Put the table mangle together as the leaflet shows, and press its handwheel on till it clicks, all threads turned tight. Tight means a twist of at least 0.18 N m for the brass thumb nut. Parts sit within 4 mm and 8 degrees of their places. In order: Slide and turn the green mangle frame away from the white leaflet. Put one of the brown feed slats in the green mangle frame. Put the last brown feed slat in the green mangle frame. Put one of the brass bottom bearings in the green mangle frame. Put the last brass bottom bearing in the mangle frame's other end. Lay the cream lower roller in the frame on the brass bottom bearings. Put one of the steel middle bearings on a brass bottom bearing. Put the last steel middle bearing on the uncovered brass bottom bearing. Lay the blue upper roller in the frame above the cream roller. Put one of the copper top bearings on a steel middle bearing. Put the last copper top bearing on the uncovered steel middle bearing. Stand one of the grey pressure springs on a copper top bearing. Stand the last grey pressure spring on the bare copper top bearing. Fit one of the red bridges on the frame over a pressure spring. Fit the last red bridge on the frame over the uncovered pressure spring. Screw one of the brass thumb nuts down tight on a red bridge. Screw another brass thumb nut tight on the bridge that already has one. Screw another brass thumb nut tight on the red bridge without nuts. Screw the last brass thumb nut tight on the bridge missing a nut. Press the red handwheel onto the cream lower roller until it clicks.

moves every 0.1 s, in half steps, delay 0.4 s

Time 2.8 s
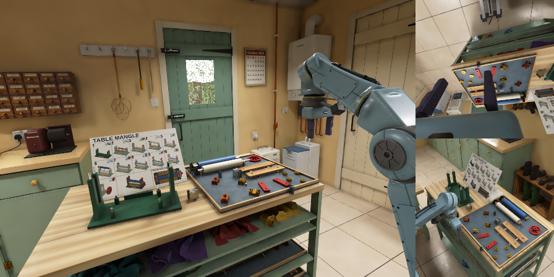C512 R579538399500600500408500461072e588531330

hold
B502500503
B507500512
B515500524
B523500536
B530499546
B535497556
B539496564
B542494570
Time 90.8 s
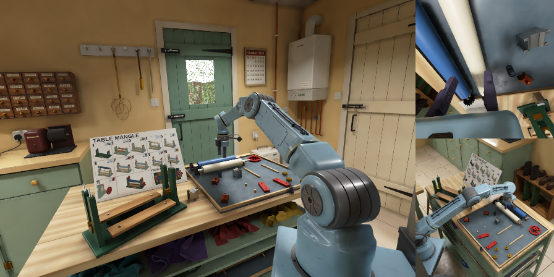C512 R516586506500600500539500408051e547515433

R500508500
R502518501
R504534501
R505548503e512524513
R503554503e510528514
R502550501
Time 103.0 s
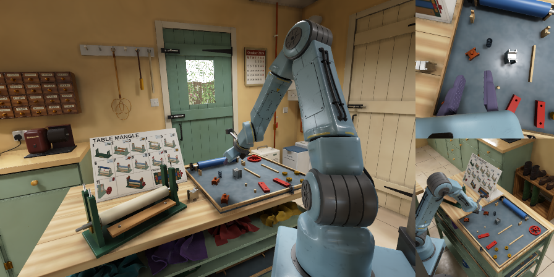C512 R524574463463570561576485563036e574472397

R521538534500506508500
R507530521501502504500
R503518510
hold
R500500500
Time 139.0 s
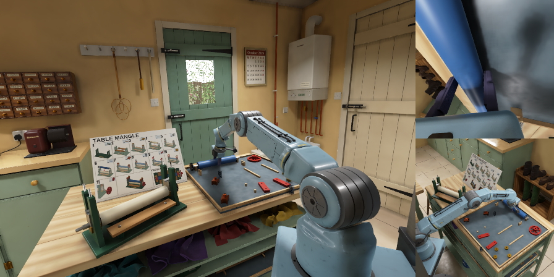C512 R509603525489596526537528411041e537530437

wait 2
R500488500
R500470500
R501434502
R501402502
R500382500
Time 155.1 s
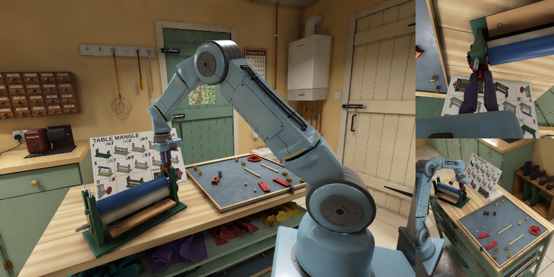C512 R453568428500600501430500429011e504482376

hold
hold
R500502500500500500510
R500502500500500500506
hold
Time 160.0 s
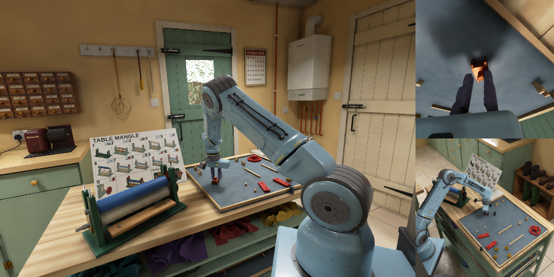C512 R500601470500600500407500536020e508500405

hold
hold
hold
R500490500
R497478497
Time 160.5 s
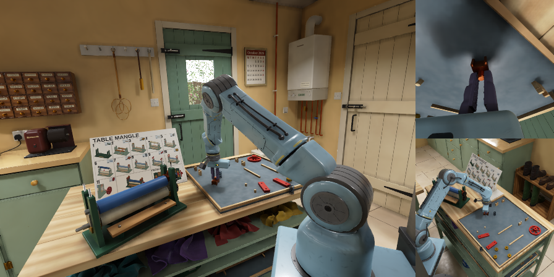C512 R500601470500600500407500536011e508500405

R486470487
R472468472500496500500
R459466453500490500500e482472453
R451466438500486500500
R447464425500482500500
R452464418500478500500
R457466414500478500500
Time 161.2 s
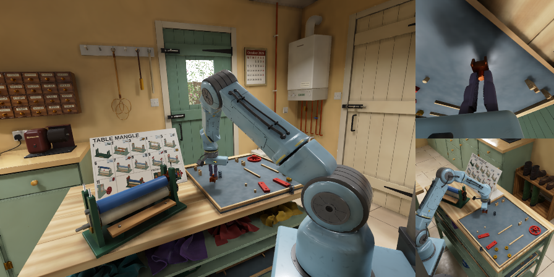C512 R496594465500600500406500534011e506495398

R458466412500476500500
R460464411500474500500
R461464413498474501500
R457466414498472499500
R452466418499472498500
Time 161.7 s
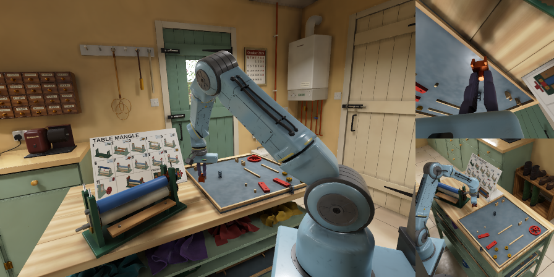C512 R483585443500600501401500516011e505483380

R446466421500472500500
R440464427500470500500
R431466435500470500500
R424466439500470500500
R418468447498472501500
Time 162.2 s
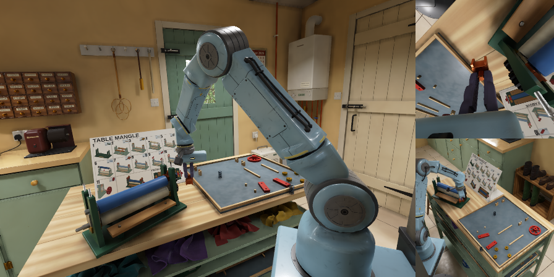C512 R469574417500600500401500487011e508475364

R416468454500474500500
R412468457500474500500
R411470459500476500500
R409472462499476502500
R407470462499476502500
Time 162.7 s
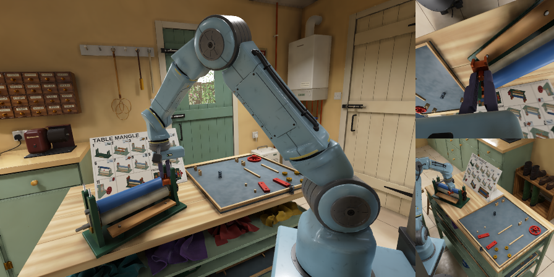C512 R451566403500600500407500463011e505476357

R409468462500478500500
R413470459500480500500
R419474457500482500500
R427476457501484502500
R442488461501486502500
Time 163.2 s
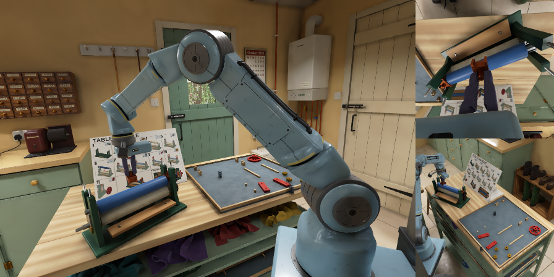C512 R424556390500600500420500441011e494485355

R455502468500490500500
R472516480500494500500
R485524489
R497526497
R500524500500498500500
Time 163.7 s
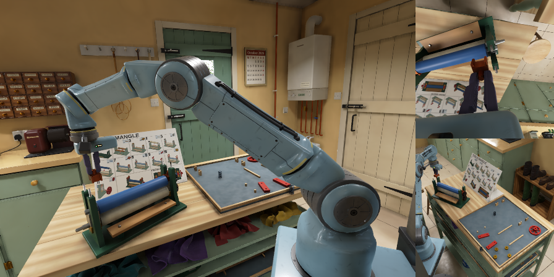C512 R406552380500600500429500430011e483497354

R500514500
hold
hold
hold
hold
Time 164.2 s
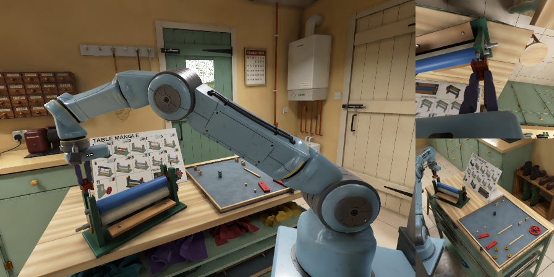C512 R404558378500600500430500428011e481499353

R500502500
R500504500498500501500
R500508500
R500510500499498502500
R500510500
R501508502
R501510502
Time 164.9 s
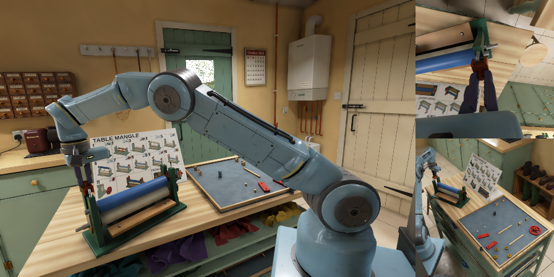C512 R404559378500600499430499428011e481499354

R502508499
R502504499
hold
hold
hold
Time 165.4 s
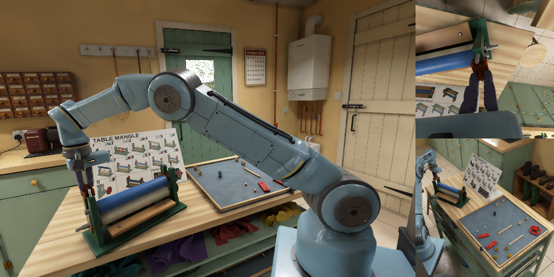C512 R404562378499600499431499428011e481499354

R500512500
R500526500
R499542498
R500550500
R500542500
R500526500
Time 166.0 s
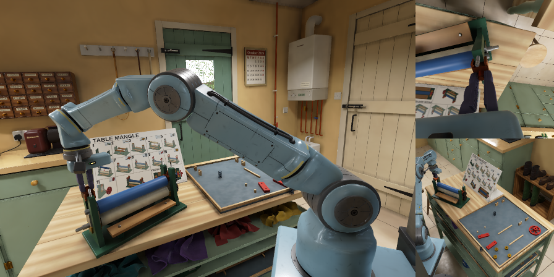C512 R404565378499600499431499428011e480500354

R500510500
hold
hold
R500502500500500500510
R500502500500500500506
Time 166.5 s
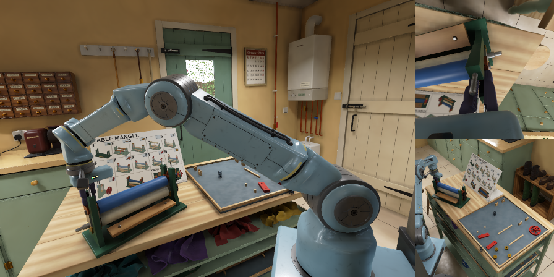C512 R404574378499600499431499428011e479502354

hold
hold
hold
hold
hold
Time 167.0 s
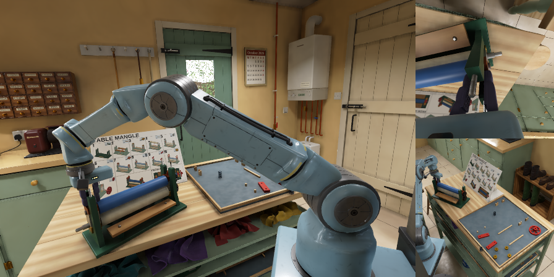C512 R404575378499600499431499428017e479503354

hold
R499488498
R499474498
R499452498
R498438501
R498440501
R503454503
R517474516
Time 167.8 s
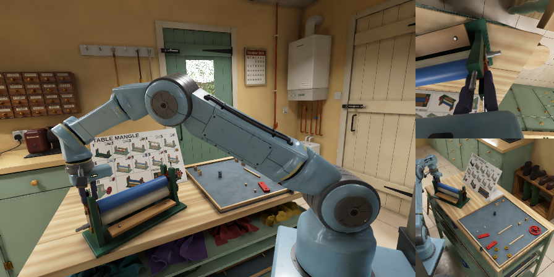C512 R404569378499600499431499428017e480501354

R531490533e518478506
R545504554
R554516571
R555520583500498500500
R549522586
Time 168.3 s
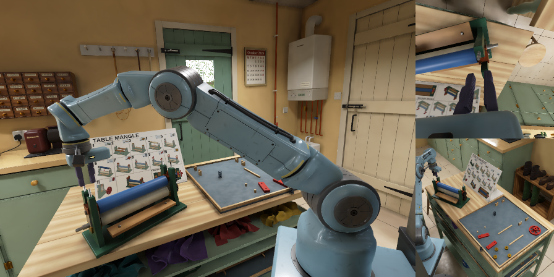C512 R407559382499600499431499428017e483496355

R546520591500498500500
R543520594500496500512
R541522593
R540522591501498498500
R543520592502498499500
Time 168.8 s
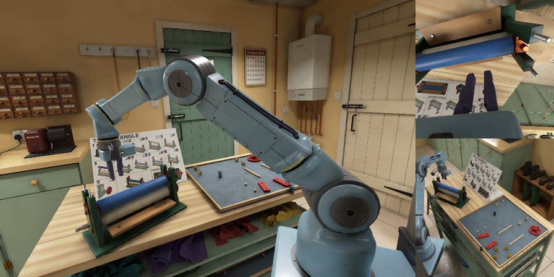C512 R420563401499600499432498427017e489492365

R546520591500498500500
R556522587500498500500
R560522579500496500500
R566520572
R573522568502498499500
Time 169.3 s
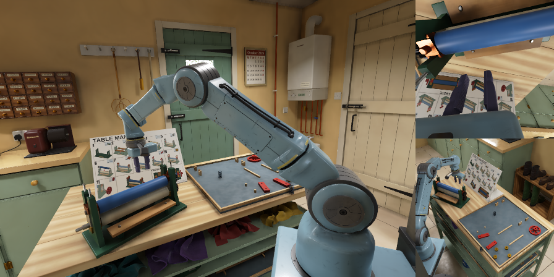C512 R431569427499600499434499425029e493495380

R580520562502498499500
R587520558500498500500
R590520553500496500500
R591520547
R592518542
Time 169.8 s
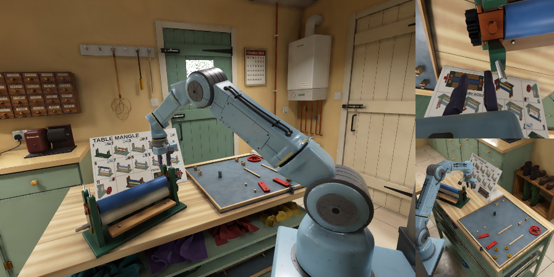C512 R449575448500600500436499423029e500495391

R592518542500498500500
R592520544
R591520547501498498500
R587520550e531506533
R582522553500498500500e530514538
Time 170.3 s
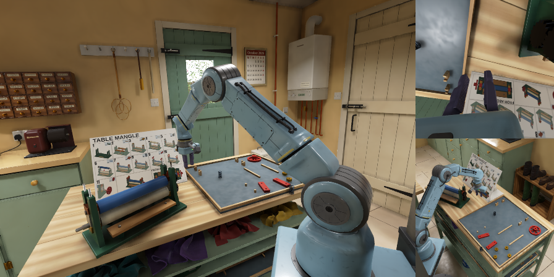C512 R474580462499600500437499422029e512492400

R574524555
R561524550
R540520535
R522514521
R508508508
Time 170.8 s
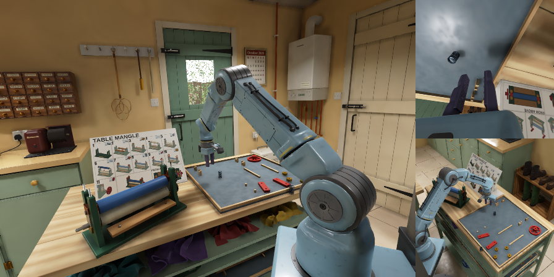C512 R498586475500600500439500421029e521494410

hold
hold
hold
hold
R501510502
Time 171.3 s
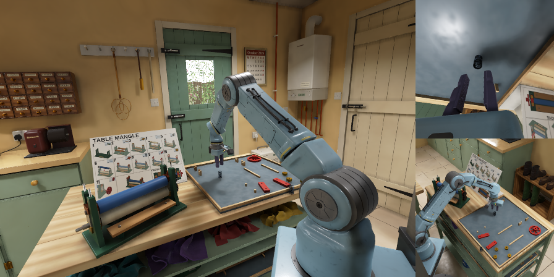C512 R506590482500600500439500421029e524498415

R501524504
R502542506
R501552504
R501544502
R502530499
R502516501
R503506503
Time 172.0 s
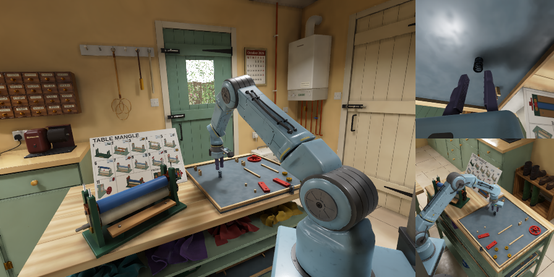C512 R506597483500600500439500421029e523502418

hold
hold
R500500500500498500471
hold
hold
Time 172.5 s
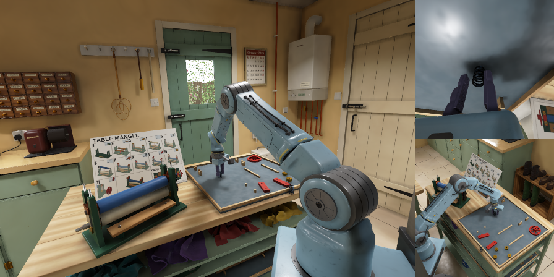C512 R507603484500600500439500421029e523504420

hold
hold
hold
hold
hold
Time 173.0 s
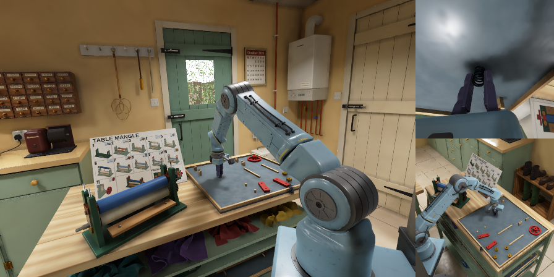C512 R507603484500600500440500420019e523504420

R500488500
R498472499
R492448494500502500500
R483430484
R469424469500502500500
R455428454500504500500
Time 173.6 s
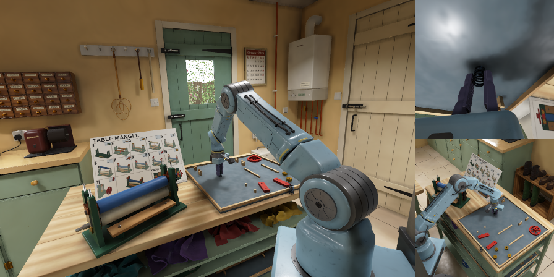C512 R506598483500600500440500420018e524503419

R441440441500504500500
R435450434500504500500
R432460431499504498500
R430466429499506498500
R428470428500506500500
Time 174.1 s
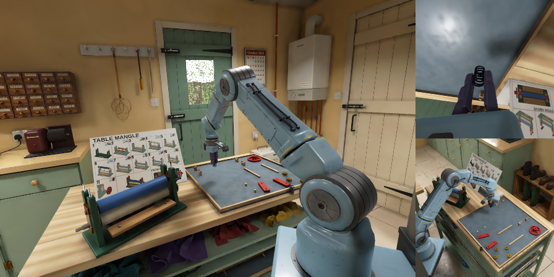C512 R497581473500600500437500422018e521491406

R429474427498504501500
R427476426498504501500
R427476426500504500500
R429476427500504500500
R429476427500504500500
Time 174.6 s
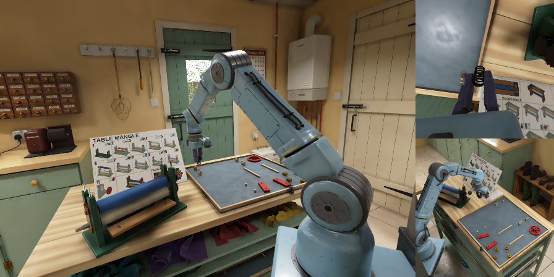C512 R478572454500600500434500425018e514483391

R433480435500504500500
R442484443
R459494461
R477504475
R489504488
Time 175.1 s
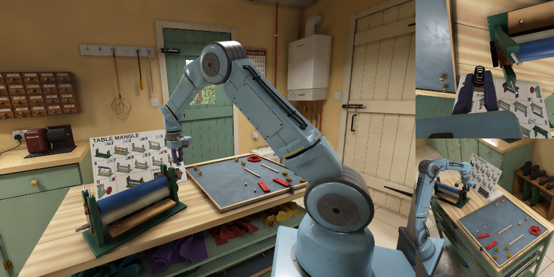C512 R457565432500600500431500428018e508481379

hold
R500500500
hold
R500500500500502500500
R500500500
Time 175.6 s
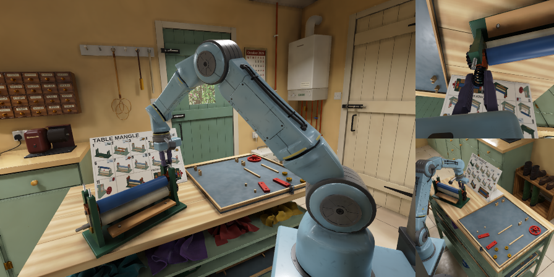C512 R452565428500600500430500428018e505481376

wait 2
R500502500
R500504500
R500508500
R500510500
R500510500
R500510500
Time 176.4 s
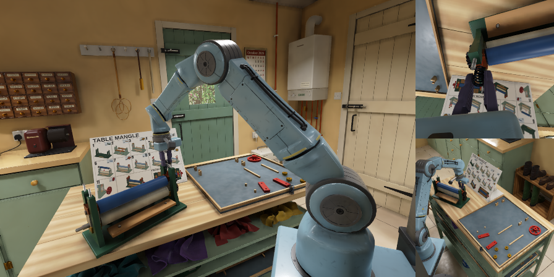C512 R452565428500600500430500429018e505481376

R500510500
R500510500
R500510500
R500512500
R500510500
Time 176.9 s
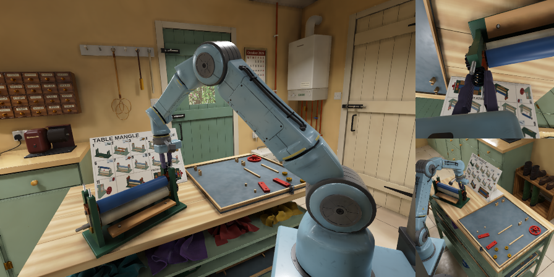C512 R452568428500600500430500429018e504482376

R500508500
R500508500
R500506500
R500504500
hold
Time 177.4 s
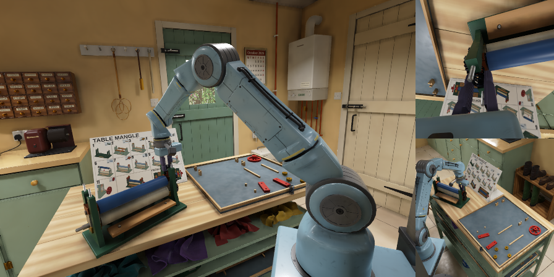C512 R452571428500600500430500429018e503483377

hold
R500502500500500500510
hold
hold
hold
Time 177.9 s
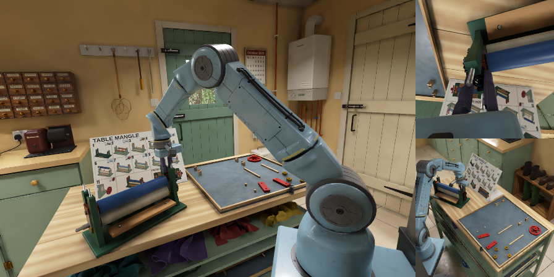C512 R452572428500600500430500429018e503483377

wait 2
R499488498
R497474497
R498454499
R500440500
R508440500
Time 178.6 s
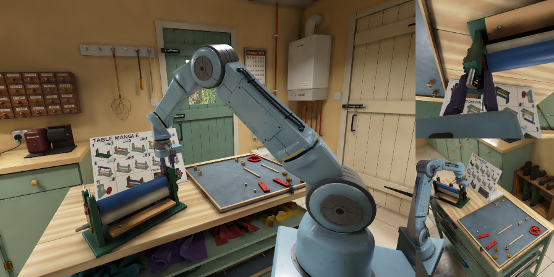C512 R452572428500600500430500429028e503483377

R517448502
R532468504500502500500
R549484504500504500500e528478487
R569498505500504500500
R586512506500506500500
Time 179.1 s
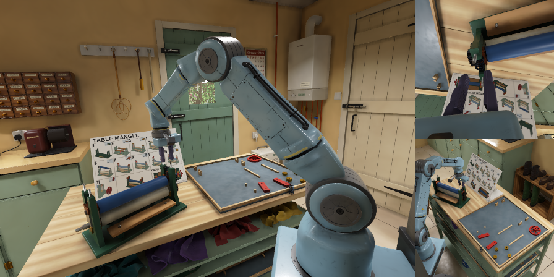C512 R453558427500600500430500429028e508478374

R599522507500508500500
R601528507500508500500
R599530507500510500500
R597530508500510500500
R599530507499510498500
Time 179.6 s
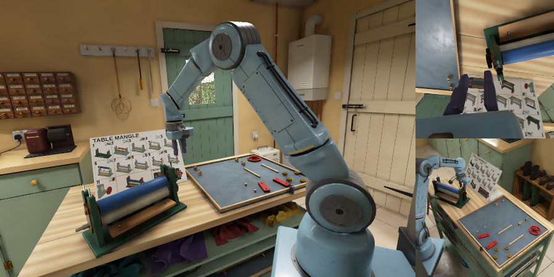C512 R471556429500600500427500432028e519471371

R599530507499510498500
R597530508500510500500
R599532507500510500500
R599532507500512500500
R599530507500512500500
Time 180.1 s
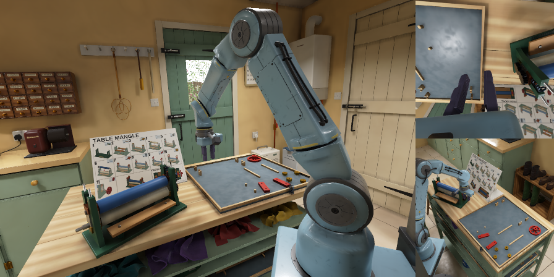C512 R498565431500600500421500439028e530467372

R601530507499512498500
R599530507499510498500
R597532508500510500500
R599530507500510500500
R601530507500510500500
